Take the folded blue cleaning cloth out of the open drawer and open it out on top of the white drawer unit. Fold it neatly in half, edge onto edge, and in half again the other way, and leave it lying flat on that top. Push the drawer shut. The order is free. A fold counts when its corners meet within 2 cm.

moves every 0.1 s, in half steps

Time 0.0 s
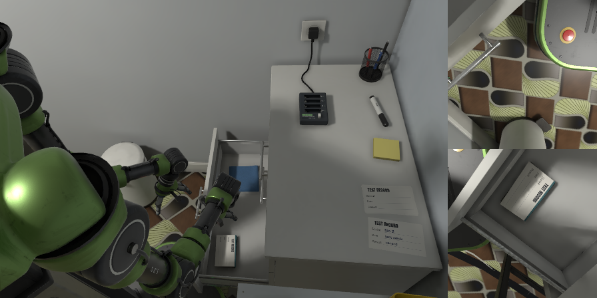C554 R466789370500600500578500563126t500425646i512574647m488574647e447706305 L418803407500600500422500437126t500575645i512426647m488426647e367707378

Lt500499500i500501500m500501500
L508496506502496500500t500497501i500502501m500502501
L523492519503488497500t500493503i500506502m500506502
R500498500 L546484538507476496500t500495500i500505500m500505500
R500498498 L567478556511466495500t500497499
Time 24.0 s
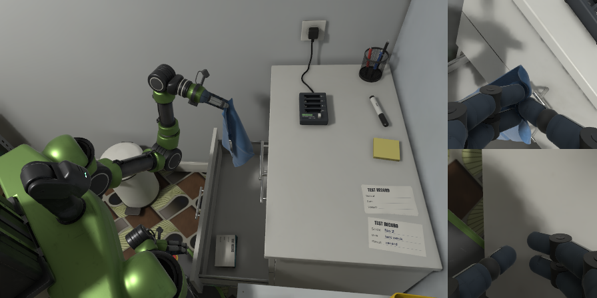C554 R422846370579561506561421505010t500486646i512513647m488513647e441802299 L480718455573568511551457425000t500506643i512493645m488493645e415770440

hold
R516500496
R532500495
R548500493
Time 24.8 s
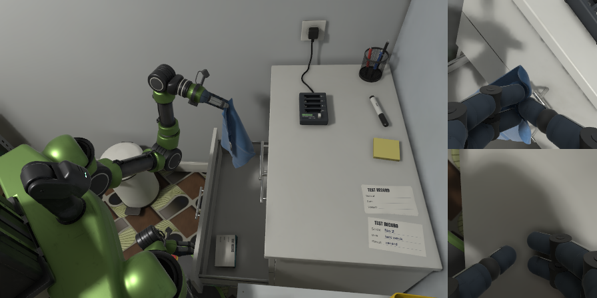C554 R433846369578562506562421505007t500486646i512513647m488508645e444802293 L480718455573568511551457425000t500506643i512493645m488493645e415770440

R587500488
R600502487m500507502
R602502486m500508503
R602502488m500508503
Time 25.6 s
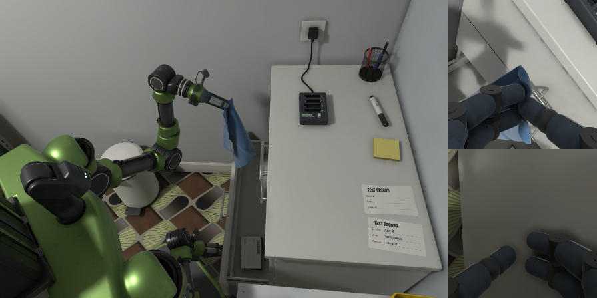C554 R463846366578562505562421504008t500486646i512512647m488509645e446801279 L480718455573568511551457425000t500506643i512493645m488493645e415770440

R602498488m500511503
R602498488m500511503
R602498488m500511504
R602498488m500512504
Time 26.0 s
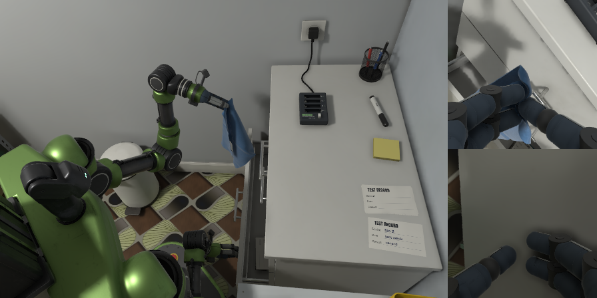C554 R478846364578562505562422505008t500486646i512512647m488510646e442800276 L480718455573568511551457425000t500506643i512493645m488493645e415770440

R602498488m500513504
R596498490
R590498491m500513504
R578498492m500513504
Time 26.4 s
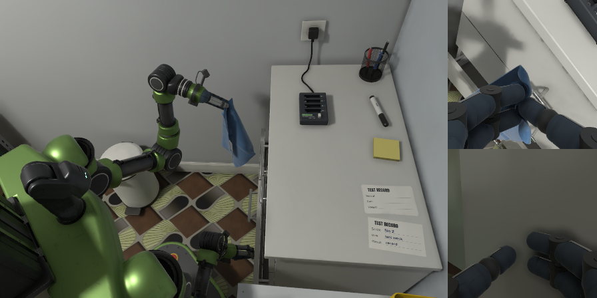C554 R494846363578562506562422505009t500486646i512512647m488511646e438800277 L480718455573568511551458425000t500506643i512493645m488493645e415770440

R566496493t500497500i500503500m500516503
R540490497
R512482499t500497500i500504500m500516502
R474470504t500494500i500507500m500518501
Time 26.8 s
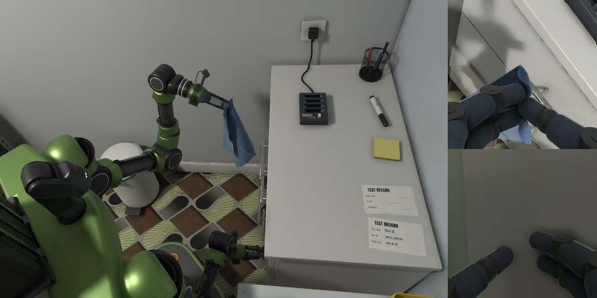C554 R501845362579562506562421505019t500483646i512515647m488523649e436801280 L480718455573568511551458425000t500506643i512493645m488493645e415770440

R446462505t500496500i500504500m500507500
R438464506t500494500i500506500m500498498
R446470505m500493498
R466482504m500493499
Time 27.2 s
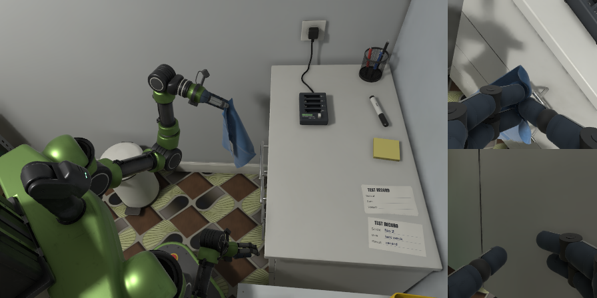C554 R493839363579561506561421505030t500477646i512521647m488527647e438800278 L480718455573568511551458425000t500506643i512493645m488493645e415770440

Rm500496499
R494496499
hold
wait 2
R500498500 L500496498
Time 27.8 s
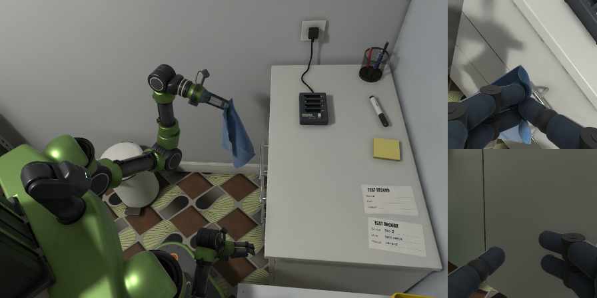C554 R491838363579561506561421505030t500476646i512523647m488523646e439800277 L480718455573568511551458425000t500506643i512493645m488493645e415770440

R500492500e500494502 L500492498e502494500
R500486500e500486502 L500484498e502486500
R500476500e500478500 L500476498e500478500
R500470498e500468500 L500468498e500470498
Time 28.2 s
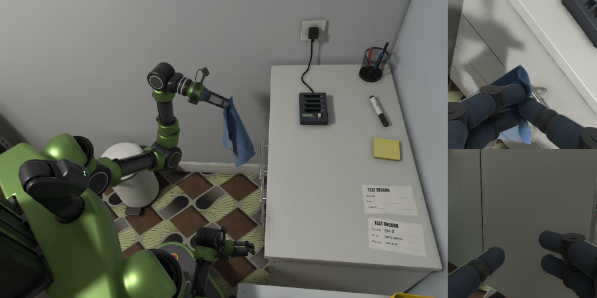C554 R491836363579561506561421505030t500476646i512523647m488523646e439799277 L480716455573568511551458425000t500506643i512493645m488493645e415768440

R500460498e500460500 L498460499e500462498
R500452498e500452500 L498452499e500454498
R500444498e500448502 L498444499e502446500
R500438500e500446502 L500436498e505440503
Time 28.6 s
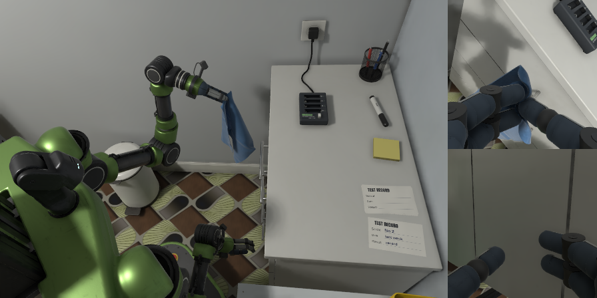C554 R491828363579561506561421505030t500476646i512523647m488523646e439792277 L480708455573568511551458425000t500506643i512493645m488493645e415761440

R500432500e500446502 L500432498e505436505
R500434500e500446502 L500434498e505436505
R500440498e500446502 L500438498e502442501
R498444499e500446500 L500442498e502444500
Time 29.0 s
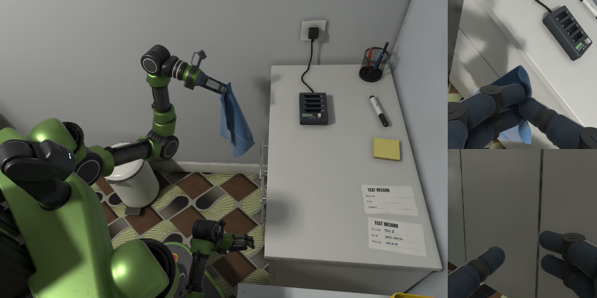C554 R491818363579562506561421505030t500476646i512523647m488523646e439783278 L480698455573568511551458425000t500506643i512493645m488493645e415751441

R498444499e500446500 L500444498e500446500
R500448498e500446500 L500446498e500448498
R500446500e500446502 L497446497e500446498
R500444500e500444502 L497444497e500446500
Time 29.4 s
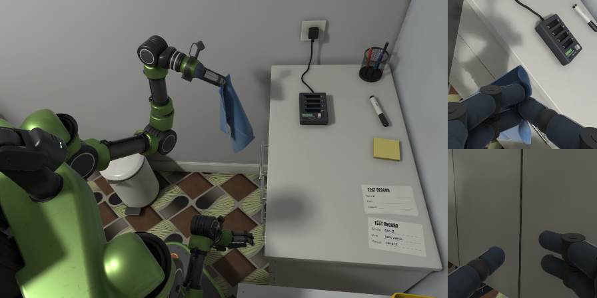C554 R491809363579562506561421505030t500476646i512523647m488523646e439774278 L480689455573568511551458425000t500506643i512493645m488493645e415742441

R500444500e500444502 L498444499e500444498
R500442498e500444500 L500442498e500442500
R500444498e500444500 L500442498e502444500
R500444498e500444500 L500444498e502446500
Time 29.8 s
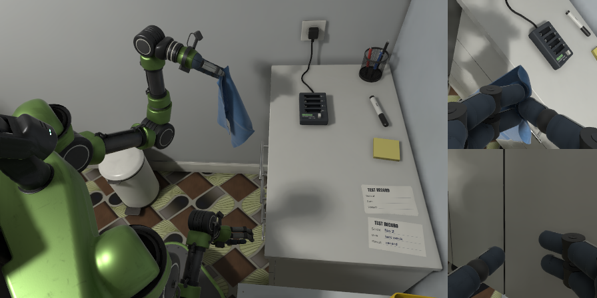C554 R491800363579562506561421505030t500476646i512523647m488523646e439765278 L480680455573568511551458425000t500506643i512493645m488493645e415733441

R500446498e500444500 L500444498e500446498
R500444498e500444502 L500442498e500444500
R500444498e500444502 L498442499e500444500
R500444500e500444502 L497442497e500444500
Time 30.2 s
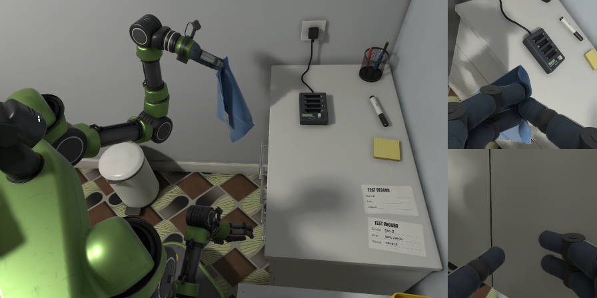C554 R491791363579562506561421505030t500476646i512523647m488523646e439756278 L480671455573568511551458425000t500506643i512493645m488493645e415724441

R498440500e500444502 L497440497e502442500
R498442500e500444502 L500442498e502444500
R498442499e500444500 L500442498e502444500
R500446498e500444500 L500446498e500446498
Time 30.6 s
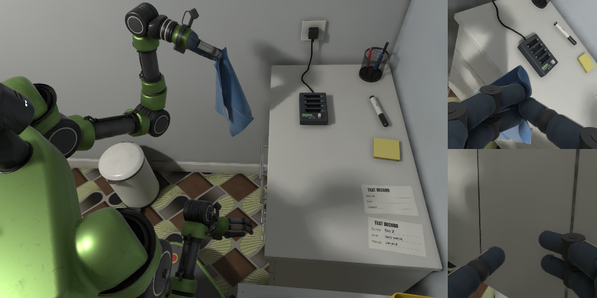C554 R491782363579562506561421505030t500476646i512523647m488523646e439747278 L480662455573568511551458425000t500506643i512493645m488493645e415715441

R500442498e500444500 L500442498e502444500
R500444498e500444502 L500444498e500444500
R500444498e500444502 L500444498e500446500
R500444498e500444502 L497444497e500444500
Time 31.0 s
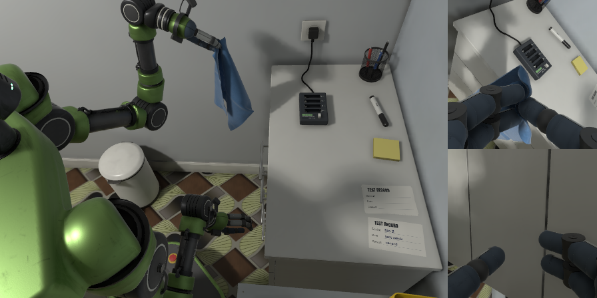C554 R491773363579562506561421505030t500476646i512523647m488523646e439738278 L480653455573568511551458425000t500506643i512493645m488493645e415706441

R500442498e500444502 L497442497e502444500
R500444498e500444502 L497442497e500444500
R500446498e500444502 L500442498e500444500
R500444500e500444502 L500442498e502442500
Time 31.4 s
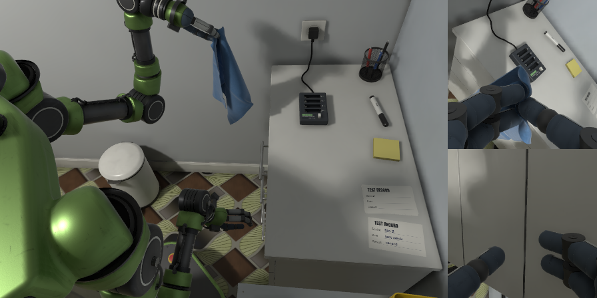C554 R491764363579562506561421505030t500476646i512523647m488523646e439729278 L480644455573568511551458425000t500506643i512493645m488493645e415697441

R500442498e500444502 L500442498e502444500
R500442498e500444502 L500442498e502444500
R500442498e500444502 L497442497e502444500
R500444498e500444502 L497442497e500444500
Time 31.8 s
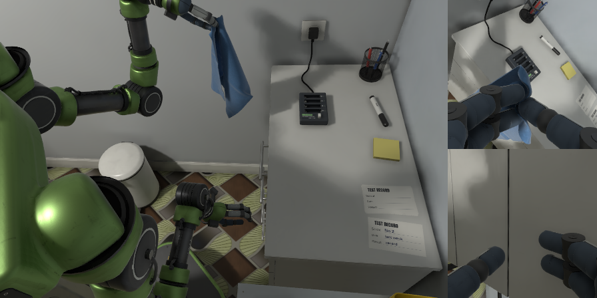C554 R491755363579562506561421505030t500476646i512523647m488523646e439720278 L480635455573568511551458425000t500506643i512493645m488493645e415688441

R498444499e500444502 L497442497e500444500
R498444499e500444502 L500442498e502444500
R498444499e500444502 L500444498e500446498
R500446498e500444502 L500446498e499446496
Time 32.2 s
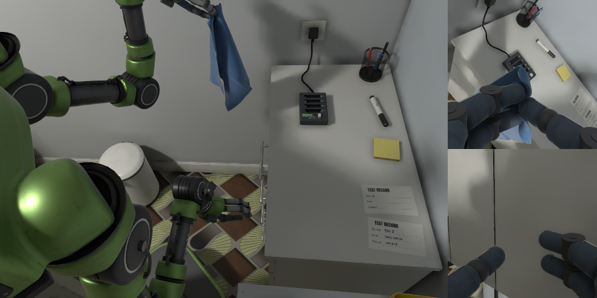C554 R491746363579562506561421505030t500476646i512523647m488523646e439711277 L480626455573568511551458425000t500506643i512493645m488493645e415679441

R500452498e500444500 L500452498e497450495
R500458498e500446500 L497458497e496456493
R500466498e500458500 L497466497e497466495
R500474498e500470502 L497474497e499474496
